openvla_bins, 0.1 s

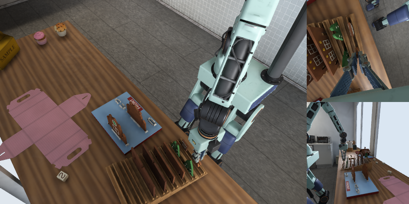R 166 201 843, -1 62 78, 87 -38 31, 7. Base. Camera 1690, 0 -62 -78

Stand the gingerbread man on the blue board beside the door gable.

123 115 119 128 127 127 12 128 128 128
